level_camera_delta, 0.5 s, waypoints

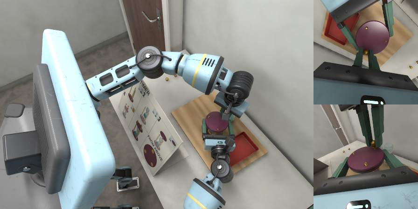R 183 753 329, 8 14 99, 100 1 -8, 95. L 215 719 347, -1 100 -1, -74 0 67, 17. Base. Camera 886, -9 86 50, 100 10 0

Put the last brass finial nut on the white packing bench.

R500500500500500500489 L500500500501364500494
